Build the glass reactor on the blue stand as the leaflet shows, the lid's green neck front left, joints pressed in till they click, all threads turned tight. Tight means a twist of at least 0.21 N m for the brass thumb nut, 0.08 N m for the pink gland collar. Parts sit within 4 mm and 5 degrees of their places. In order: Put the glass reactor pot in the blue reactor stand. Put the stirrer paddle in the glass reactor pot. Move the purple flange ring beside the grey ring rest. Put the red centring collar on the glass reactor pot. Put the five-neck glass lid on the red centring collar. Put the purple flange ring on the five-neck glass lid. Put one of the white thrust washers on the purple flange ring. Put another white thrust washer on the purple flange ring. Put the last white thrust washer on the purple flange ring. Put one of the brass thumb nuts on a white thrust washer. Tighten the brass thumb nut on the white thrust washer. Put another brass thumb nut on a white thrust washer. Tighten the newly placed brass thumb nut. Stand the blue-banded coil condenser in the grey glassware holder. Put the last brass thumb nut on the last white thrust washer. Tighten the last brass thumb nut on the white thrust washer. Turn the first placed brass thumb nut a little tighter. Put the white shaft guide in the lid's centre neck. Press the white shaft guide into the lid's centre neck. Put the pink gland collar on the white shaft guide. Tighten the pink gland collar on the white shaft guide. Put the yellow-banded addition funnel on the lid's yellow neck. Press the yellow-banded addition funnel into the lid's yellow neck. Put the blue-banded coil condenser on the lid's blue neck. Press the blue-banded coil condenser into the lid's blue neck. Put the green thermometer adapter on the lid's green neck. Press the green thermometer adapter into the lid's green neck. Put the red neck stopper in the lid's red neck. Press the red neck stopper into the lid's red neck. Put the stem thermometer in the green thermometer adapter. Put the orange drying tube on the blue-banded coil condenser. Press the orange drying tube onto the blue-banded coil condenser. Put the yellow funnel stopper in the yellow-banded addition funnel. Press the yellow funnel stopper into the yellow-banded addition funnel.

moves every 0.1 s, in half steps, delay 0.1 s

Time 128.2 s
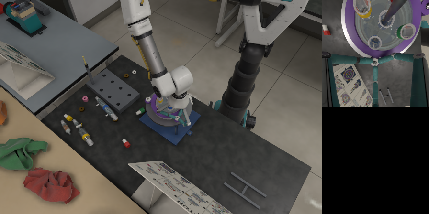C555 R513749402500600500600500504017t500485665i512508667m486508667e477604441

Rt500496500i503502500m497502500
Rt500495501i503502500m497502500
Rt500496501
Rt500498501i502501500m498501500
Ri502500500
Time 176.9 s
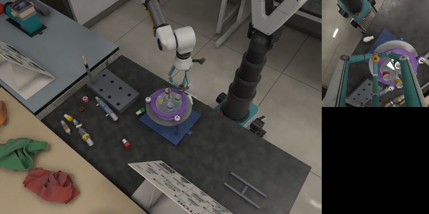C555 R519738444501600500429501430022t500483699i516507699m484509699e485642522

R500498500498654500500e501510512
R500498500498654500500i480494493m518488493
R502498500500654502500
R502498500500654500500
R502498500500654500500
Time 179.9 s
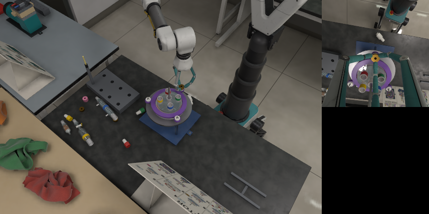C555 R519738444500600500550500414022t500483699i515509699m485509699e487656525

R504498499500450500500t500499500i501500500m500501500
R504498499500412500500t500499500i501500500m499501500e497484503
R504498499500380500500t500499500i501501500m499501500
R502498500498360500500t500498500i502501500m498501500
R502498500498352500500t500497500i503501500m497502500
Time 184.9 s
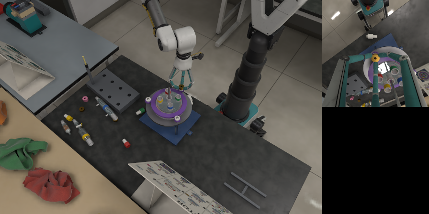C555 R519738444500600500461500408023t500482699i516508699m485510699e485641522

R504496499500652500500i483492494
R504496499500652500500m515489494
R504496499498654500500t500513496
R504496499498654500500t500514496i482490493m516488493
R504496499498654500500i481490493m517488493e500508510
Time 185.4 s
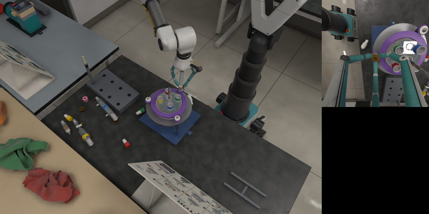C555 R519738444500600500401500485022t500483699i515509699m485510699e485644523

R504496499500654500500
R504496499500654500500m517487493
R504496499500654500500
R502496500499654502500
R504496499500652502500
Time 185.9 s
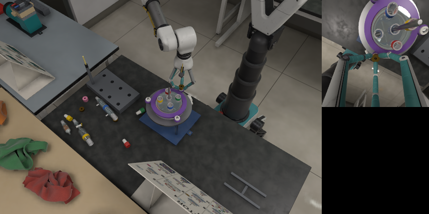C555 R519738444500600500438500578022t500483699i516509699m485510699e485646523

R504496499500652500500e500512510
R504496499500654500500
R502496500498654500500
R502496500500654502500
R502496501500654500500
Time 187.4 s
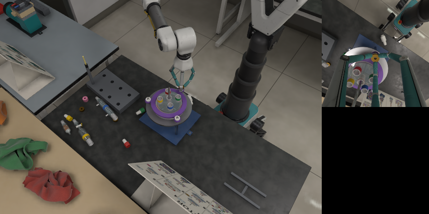C555 R519738444500600501569501427022t500482699i515509699m485509699e487656525

hold
hold
hold
hold
R504496499
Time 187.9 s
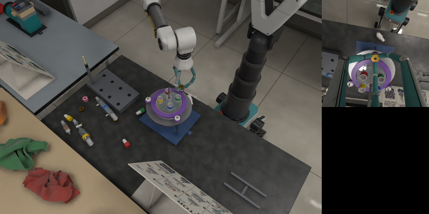C555 R519738444500600500551500414022t500483699i515509699m485509699e487657526

R504496499500496500500t500511497i486493495m513491495
R504496499500478500500t500504499i495497499m505497499
R504496499500452500500t500499500i501500500m499500500
R504496499500416500500t500499500i501501500m499501500
R504498499500386500500t500499500i502501500m499501500e496482501
R502498500500366502500t500498500i502501500m499502500
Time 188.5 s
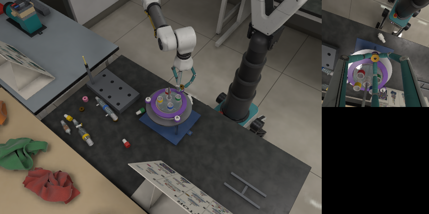C555 R519738444500600500573500432026t500480700i516510699m483509699e487655525

R502498500500358502500t500497500i503501500m497502500
R502498501500354502500m498501500
R502498501502352500500i502501500m499501500
R504498501502352500500t500499500m499501500e496480501
R502498500500352500500i501501500
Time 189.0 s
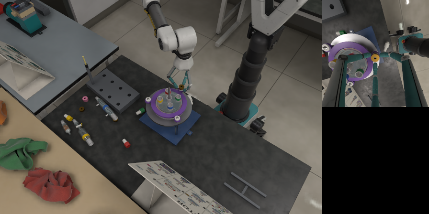C555 R519738444500600500598500521032t500477700i519511699m480511699e486652524

R502496500500352500500
R502498501500352500500i501500500
R504498499500352500500
R504498499500352500500e498484500
R504498499500350502500
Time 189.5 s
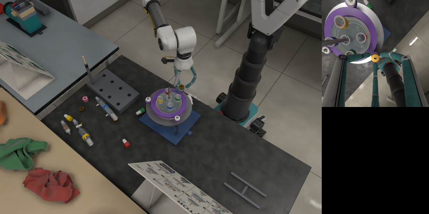C555 R519738444500600500534500594034t500476700i521512700m479512700e486649524

R502498500500350502500
R502498500500352500500
R502498500502352500500e497482503
R502498501502352500500
R502496501500352500500
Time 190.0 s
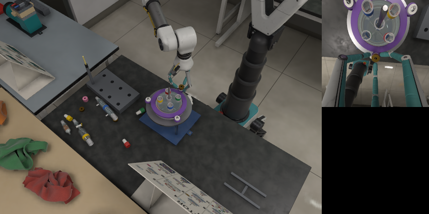C555 R519738444500600500439500579035t500476700i521512700m479512700e485646523

R504498501500352500500
R502498500500356500500
R502498500500374500500e499486502
R502498500500398500500
R502498500500434500500
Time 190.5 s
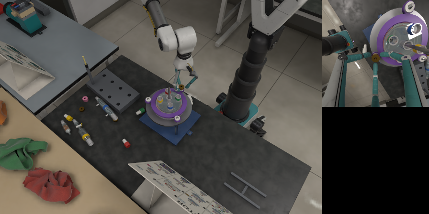C555 R519738444500600500400500496035t500476700i521512700m479512700e485643522

hold
hold
hold
hold
hold
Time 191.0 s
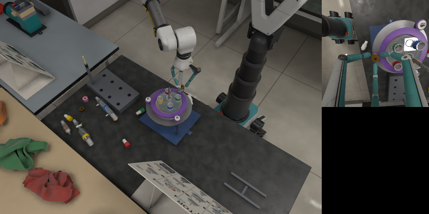C555 R519738444500600500403500475035t500476700i521512700m479512700e485643522

Rt500503500i497499500m502499500
Rt500506500i496498500m504497500
Ri496498500
Rt500506500i496497500m504498500
Rt500501500i496497500m505498500
Rt500502500i499499500m501500500
Rt500507497i492496497m508495497
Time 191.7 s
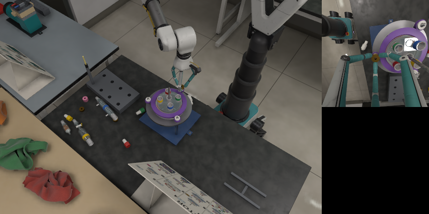C555 R519738444500600500403500475023t500483699i515509699m484509699e485643522

Rt500514495i485492494m515491494
R504498499500504502500t500517494i480489492m520488492
R504496499500522502500
R504496499500546502500
R502496500500582500500t500515495m518488492
R502496501500612500500
R502496501500632500500e500510510
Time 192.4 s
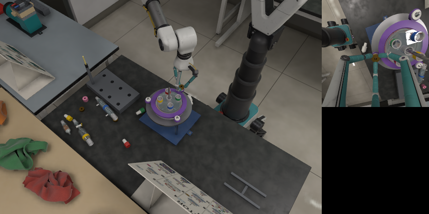C555 R519738444500600500401500511022t500484699i515509699m485509699e485644522

R502496501500640502500
R504496501500644502500
R504496501499644502500
R504498501498646500500e502512508
R502496501498646500500
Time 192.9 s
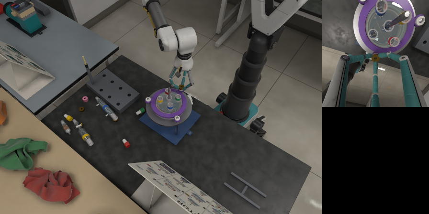C555 R519738444499600500452499588022t500483699i516508699m485509699e485647523

R502496501500646500500
R504496501500646500500
R504498501500646500500
R504496501500646502500i480491492m517488493e501512506
R504496501500644502500
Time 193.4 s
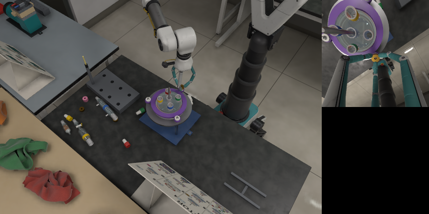C555 R519738444500600500547500588022t500483699i515508699m485509699e486649524

R504496501500642500500
R504496501500624500500
R504496501500598500500
R504496501500564500500
hold
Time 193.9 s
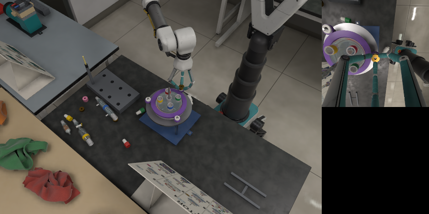C555 R519739444500600501596500529022t500483699i515509699m485509699e486652524

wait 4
Rt500512497i486493495m513491495
Rt500504499i495498499m505497499
Rt500499500i501500500m499500500
Rt500499500i501501500m499501500
Rt500499500i502501500m499501500
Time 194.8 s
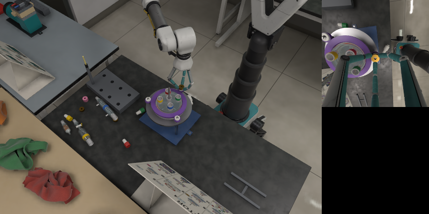C555 R519738444500600501597500523025t500481700i516509699m483509700e486652525

R504498499t500499500i502501500m499501500
Rt500496500i504502500m497502500
Rt500495500
Ri503502500m498502500
Rt500499500m499501500
hold
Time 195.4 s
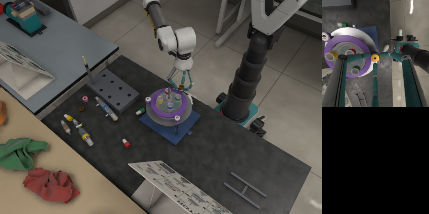C555 R519738444500600501597500523036t500475700i521512699m479512700e486652524

hold
R504486499
R504472499
R504448499
R502430500e495466505
R502430500e495466505
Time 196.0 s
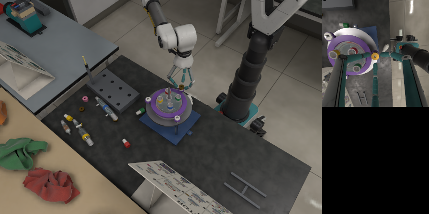C555 R519732444500600500597500523036t500476700i521512699m479512700e486650525

R502440500e495466505
R504460501e497478505
Re499490504
hold
R502496500
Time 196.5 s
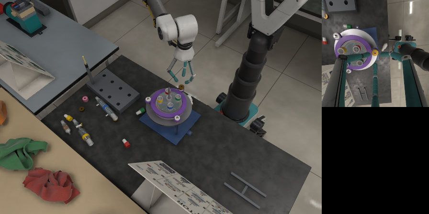C555 R519725444500600501597500523036t500476700i521512699m479512700e485645525

hold
hold
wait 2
B502495500
B506487500
B510476500
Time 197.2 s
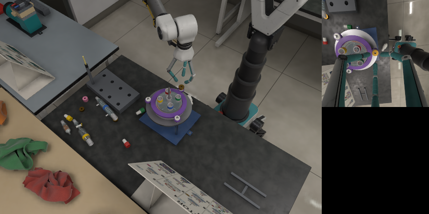C555 R518724444500600501597500523036t500476700i521512699m479512700e483645526

B513467500
B516458500
B520452501
B523446501
B524442500
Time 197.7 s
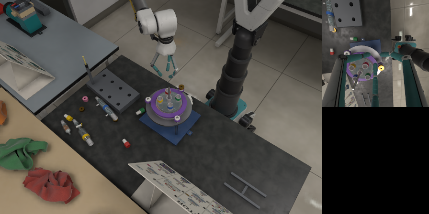C555 R495725455500600501597500523036t500476700i521512699m479512700e461645538

B525439500
B526438501
B527437501
B526438500
B524442500
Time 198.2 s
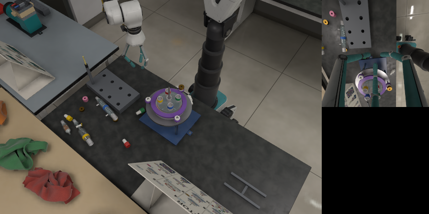C555 R462725471500600501597500524036t500476700i521512699m479512700e428645553

B522447500
B520452500
B517459500
B513467501
B510476500
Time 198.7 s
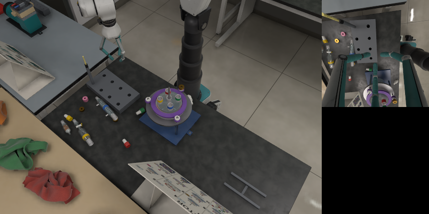C555 R438725483500600500597500524036t500476700i521512699m479512700e404645562

B506486500
hold
hold
hold
hold
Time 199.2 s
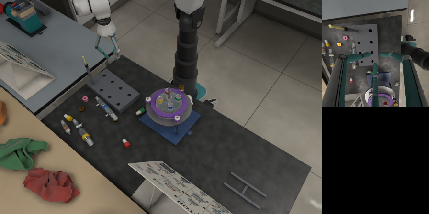C555 R436724483500600501597500524036t500476700i521512699m479512700e401645563

hold
hold
hold
hold
hold
